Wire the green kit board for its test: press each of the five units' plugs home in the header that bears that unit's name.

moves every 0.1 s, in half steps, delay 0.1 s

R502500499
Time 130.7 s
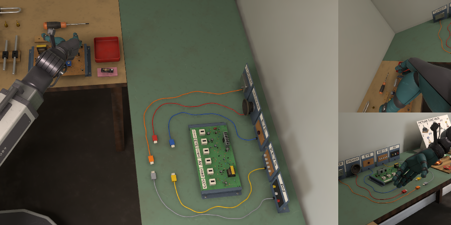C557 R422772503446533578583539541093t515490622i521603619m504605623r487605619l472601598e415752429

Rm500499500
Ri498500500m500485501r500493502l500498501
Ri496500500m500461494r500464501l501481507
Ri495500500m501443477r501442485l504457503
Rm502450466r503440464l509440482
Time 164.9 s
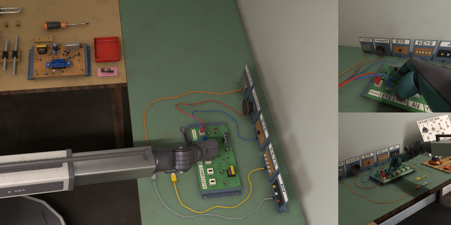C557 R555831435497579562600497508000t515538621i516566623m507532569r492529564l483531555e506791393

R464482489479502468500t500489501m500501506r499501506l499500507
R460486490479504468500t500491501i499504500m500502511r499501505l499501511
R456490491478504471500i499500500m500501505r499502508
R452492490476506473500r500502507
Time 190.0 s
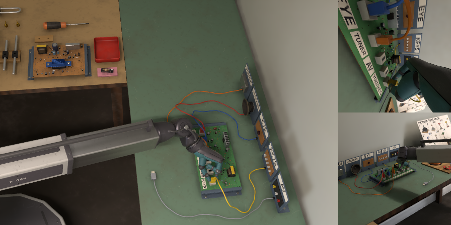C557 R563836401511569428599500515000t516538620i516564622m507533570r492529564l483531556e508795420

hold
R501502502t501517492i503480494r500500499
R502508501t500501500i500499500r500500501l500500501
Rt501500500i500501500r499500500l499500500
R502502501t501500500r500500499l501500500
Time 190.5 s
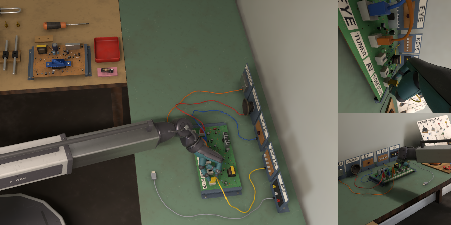C557 R563837402511568428599500515000t515536621i515565623m507533570r492529564l483531556e509796420

R493484512r500500499l501500500
R483464521502500499500t501501499i500501500l501500500
R476462517514500492500t501497499i500504500
R475472507527500486500t500490500i500507500m500500506r500500503l500499505
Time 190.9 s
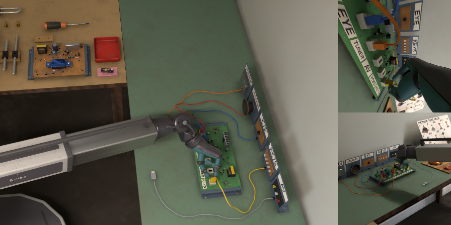C557 R561832405512570429599499515000t516536621i515566623m507533570r492529564l483531556e507792422

R471480502533498485500t500490501i500505500m500501505r499501509l500500509
R469484500535496482500t499493502i500502500m500502511
R466486499535496484500i499499500m500501505l500502508
R464486495536496486500t499498501m500501503r500501503
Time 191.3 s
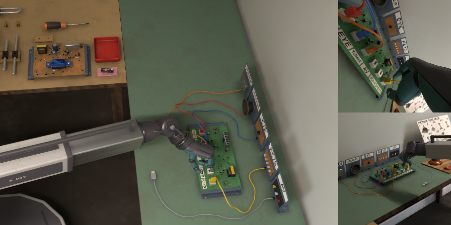C557 R555828406523583449597483515012t516526622i515572623m507534579r491529572l482530564e496787415

R461488494536494486500i500499500m499501505r500501503l500502505
R457492493536492486500m499501506r500501503l500501503
R454494492534490489500r500501502l500501502
R452496490535490493500m500501503r500501501l500500502
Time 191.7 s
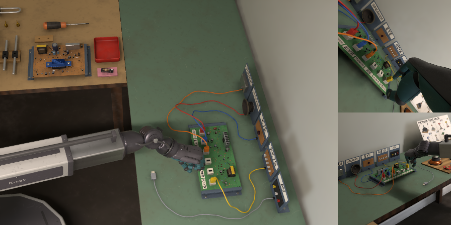C557 R546826406533590473594469514013t515525622i515571623m506535584r491531577l482532569e483785404

R450500491536488494500m500501502
R447504489536488496500
R447506487535486501500m500501501
R447506487536486505500
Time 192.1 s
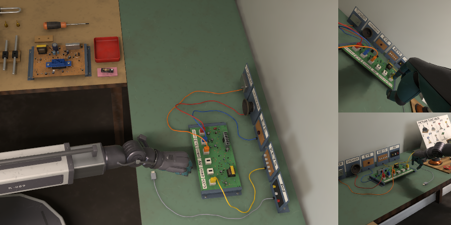C557 R535826405538592500592462513014t515524622i515570623m506536587r491532578l481532570e469786391

R449508487536486509500
R451512486534486511500
R453514488533486516500
R458516489532486518500
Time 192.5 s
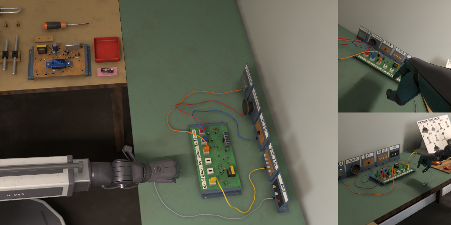C557 R523828402531591527593465512014t515524622i515571623m506536587r491532578l481532570e460788378

R462518492532488520500
R467520492531488523500
R473520491530490525500
R477522490528492528500
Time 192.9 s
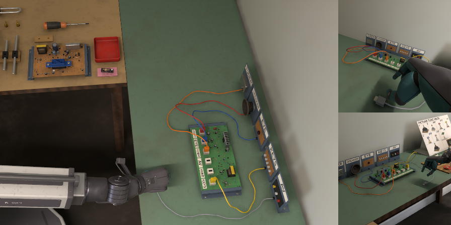C557 R515831401515586550596476513014t515524622i515571623m506536587r491532578l481532570e458791368

R481524493526494528500
R488524493526496528500
R492522494521496523500
R497518497515498519500
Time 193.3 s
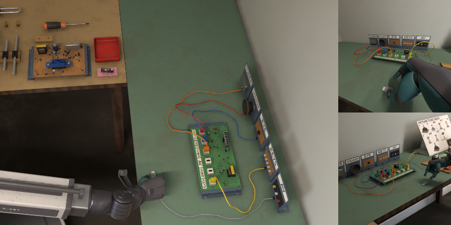C557 R510836400497575566599493513014t515524622i515571623m506536587r491532578l481532570e461795360

R498516499509500510500
R500514500505500505500
hold
hold
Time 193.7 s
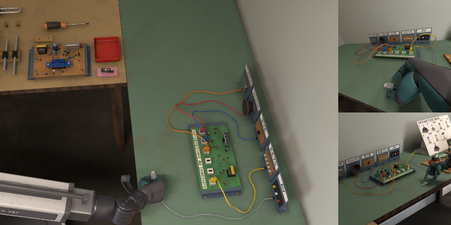C557 R509839399491570571599499513014t515524622i515571623m506536587r491532578l481532570e463799357

R500502500
hold
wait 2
R506506513
R510512522498498501500
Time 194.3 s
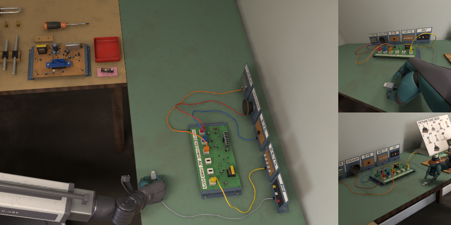C557 R509839400491570571599499513014t515524622i515571623m506536587r491532578l481532570e463799357

R510524520
R508532512t500503500i500497500
R504528507t500504499i500493499m500500499
R501518502t501509498i501489499m500499497r500499497l501500498
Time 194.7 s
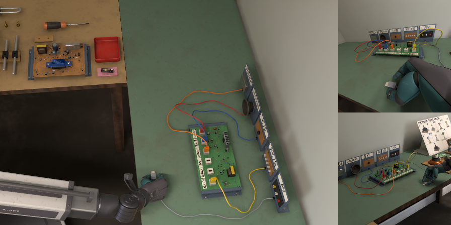C557 R511844403491571570599499514012t515526622i515569623m506536587r491532578l481532570e465803360

R500510500t500501500i500499500m501500500r500499500l501501500
Rm500500501
Ri499505501r500500501
Rt498501500i501495499l500500501
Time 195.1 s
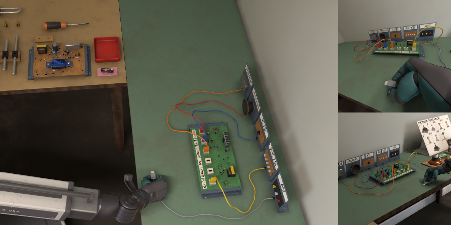C557 R511846403491571570599499514006t517530621i515566623m506536587r492531578l482533570e465805361

Rt498503500i501495499
Ri500497500
Rt498504501i499504501
Rt498504499i500501500m500500499r500500499l501500500
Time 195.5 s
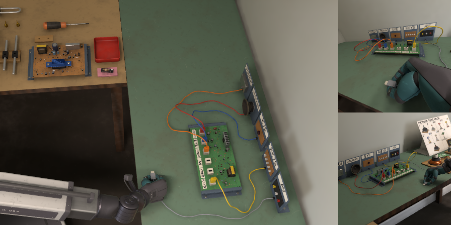C557 R511846403491571570599499514004t517531622i516563622m506536587r492531578l482532570e465805361

Rt499513496i501489498m500498496r500499496l501499497
Rt500519492i503482495l502499496
Rt500517493m500498496r500499496
Rt500518493i503483495m500498496r500499496l502500496
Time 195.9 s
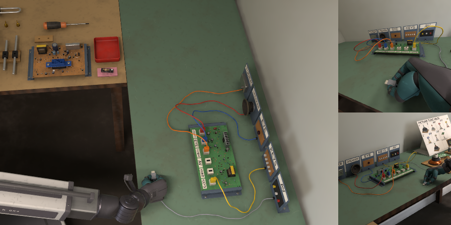C557 R511846403491571570599499514000t517534621i516562622m506534583r492530575l483531567e465805361

Rm500498496r500499496l501499496
Rt499515495i502485496m501499496r500499496l501499496
Rt500517493i502483495m501499496r500499496l501499496
Rm500499496r500499496l501500497
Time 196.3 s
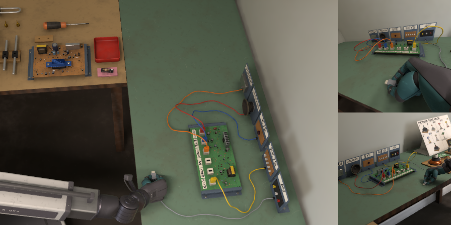C557 R511846403491571570599499514000t517535621i516562622m507533579r492529571l484530562e465805361

R502494501497500497500m500499496r500499496l500500497
R503480503494500491500m500499496r500499496
R506468507487500483500t500511496i502488497m500500496r500500496l500500498
R510466508479502477500t499507498i501493499l500501499
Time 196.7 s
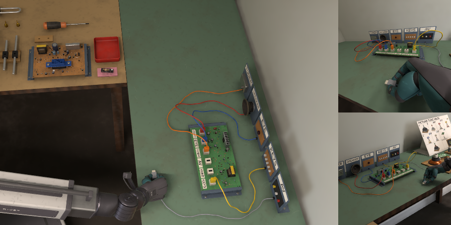C557 R511843404494574567599495514000t517535621i516563622m507531574r492528567l483530558e465803361

R515466510474504474500m500501498
R520466513474506472500r500501498
R527468515474506472500t500510497i501491498
R532472518472508474500t501509497i501492498m500500499r500501498
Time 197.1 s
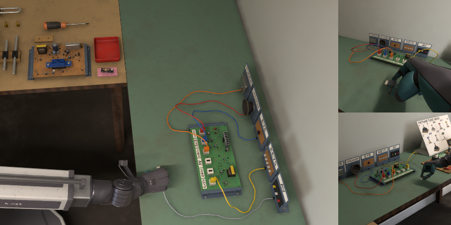C557 R515836405512584552597478514000t516534622i516563622m507532571r492529565l483531557e461796368

R537474521471510477500i501493499
R543474521470512479500t501509497i501491498
R548478522469514484500t501511496i502488497
R550480526465514487500t501513496i502486497
